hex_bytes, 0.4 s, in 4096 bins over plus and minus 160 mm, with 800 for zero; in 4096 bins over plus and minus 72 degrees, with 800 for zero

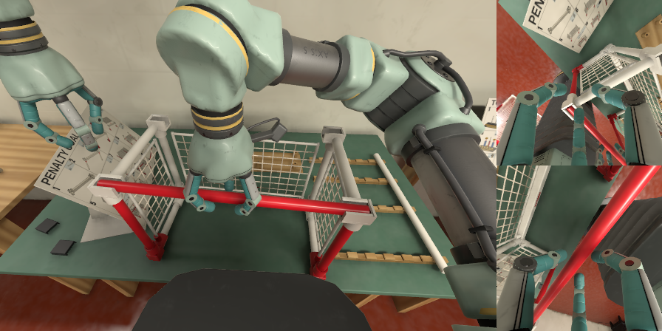R -38 290 215, -1 100 0, -8 0 -100, 42, tips 0 -30 147, 24 16 146, -25 14 146. L -308 232 314, 0 100 0, 21 0 98, 44, tips 0 30 147, 26 -15 147, -26 -15 147. Base. Head 3 44. Camera 616, 0 70 72, 100 0 0

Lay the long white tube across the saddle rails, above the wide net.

7FF809797800800800AF38008178027CD7DA8068417E97FC800800800800800800B02800800800800800800800800800800800800800800
